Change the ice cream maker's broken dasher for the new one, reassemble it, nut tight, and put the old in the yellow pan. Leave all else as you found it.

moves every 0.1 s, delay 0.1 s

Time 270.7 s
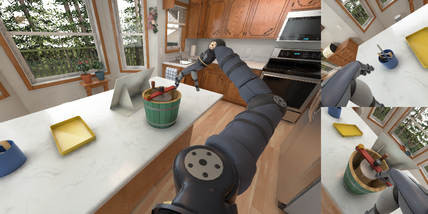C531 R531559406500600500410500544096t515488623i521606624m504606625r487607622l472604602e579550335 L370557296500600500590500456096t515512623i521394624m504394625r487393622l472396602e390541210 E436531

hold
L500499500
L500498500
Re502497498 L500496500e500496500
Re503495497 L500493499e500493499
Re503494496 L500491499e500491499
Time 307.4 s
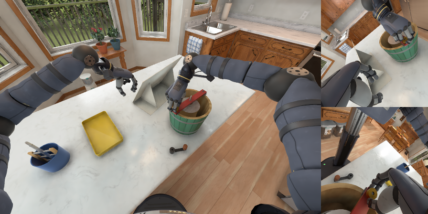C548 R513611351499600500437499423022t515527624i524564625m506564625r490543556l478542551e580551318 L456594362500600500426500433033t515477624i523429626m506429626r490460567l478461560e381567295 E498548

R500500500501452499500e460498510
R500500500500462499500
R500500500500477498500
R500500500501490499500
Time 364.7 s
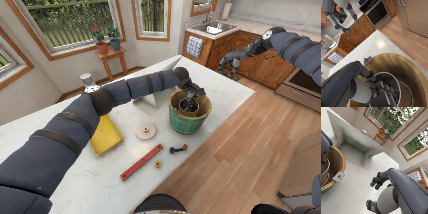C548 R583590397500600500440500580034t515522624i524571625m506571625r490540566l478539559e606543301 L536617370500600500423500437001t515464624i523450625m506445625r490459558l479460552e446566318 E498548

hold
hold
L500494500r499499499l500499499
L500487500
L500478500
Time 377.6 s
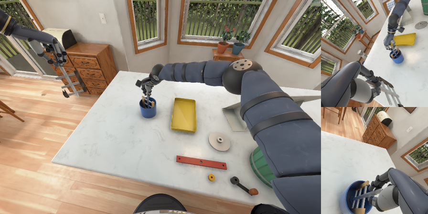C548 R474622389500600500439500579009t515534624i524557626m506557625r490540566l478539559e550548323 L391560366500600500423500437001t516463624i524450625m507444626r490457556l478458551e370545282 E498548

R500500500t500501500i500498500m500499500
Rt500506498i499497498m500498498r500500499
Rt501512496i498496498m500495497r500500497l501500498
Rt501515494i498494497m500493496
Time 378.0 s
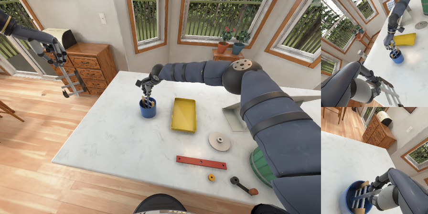C548 R474621389500600500439500579004t515535624i524554625m506555625r490540565l478539559e550548323 L391560366500600500423500437001t516463624i524450625m507444626r490457556l478458551e370545282 E498548

Rt501513495r500500497l501500497 Li499504499
Rt501513495i499492497r500500497
Rt501513496m499492497l500500498
Ri499493498r500500497l500500498
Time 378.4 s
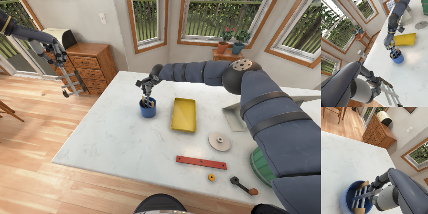C548 R474622389500600500439500579003t516537624i524554625m506555625r490540562l479540556e550548323 L391560366500600500423500437001t516463624i524450626m508444626r490457556l478458551e370545282 E498548

R501499499
R502499499i498495498r500501497l500501498
hold
Rr500501498l500501498
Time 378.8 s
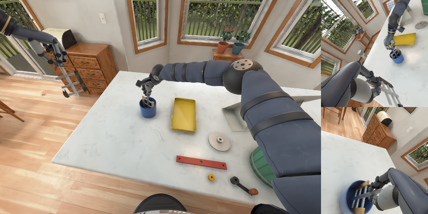C548 R475621389500600500439500579002t516537624i524553625m505555625r490541559l479540553e551548323 L391560366500600500423500437001t516463624i524450626m508444626r490457556l478458551e370545282 E498548

hold
Rr500501498l500501498
R500496499e499496500
R500491499e499493500
R500483499r499502499e501488499
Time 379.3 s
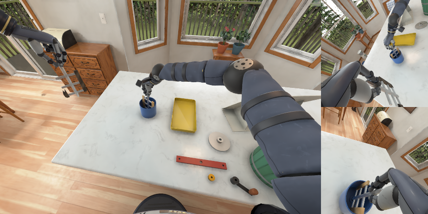C548 R475621389500600500439500579002t516537624i524554625m505554626r490542556l478542551e551548323 L391560366500600500423500437001t516463624i524450626m508444626r490457556l478458551e370545282 E498548

R501475500
R501464500
R500456499 Lt502486495m498512493
R504451498e507474495
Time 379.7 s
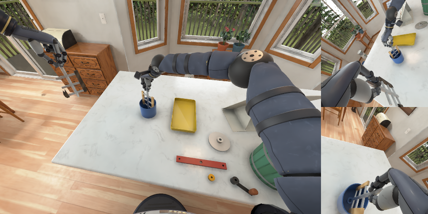C548 R475609389500600501439499579002t516537624i524554625m505554625r490543556l478542551e552542322 L391560366500600500423500437001t516463624i524450626m508444626r490457556l478458551e370546282 E498548

R510450496
R521456493
R535465488
R545473485e545481486
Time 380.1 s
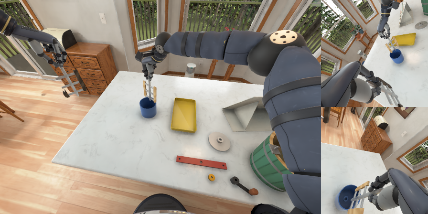C548 R481589386500600501439499579002t516537624i524554625m505554626r490543556l478542551e558531320 L391560366500600500423500437001t516463624i524450626m507444625r490457556l478458551e370546283 E498548

R548477484e545483483
R548479484499500500500t500512496e545488481
R547479484e544492480
R547479484e542494478
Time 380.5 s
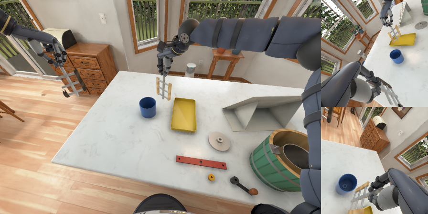C548 R501579380500600501439499579002t516537624i524554625m505554626r490543556l478542551e577524313 L391560366500600500423500437001t517463624i524450626m507444625r490457556l478458551e370546283 E498548

R548480484e540496476
R548480483e538498474
R548479483e536500473
R548479484e534503473
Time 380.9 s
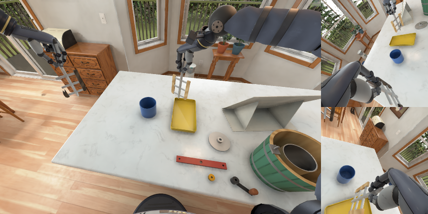C548 R522570373500600501439499579002t516537624i524554625m505554626r490543556l478542551e595522302 L391560366500600500423500437001t517463624i524450626m507444625r490457556l478458551e370545282 E498548

R548479484e532504472
R548480484e529505472
R547480484e526506472
R547479484e523507473
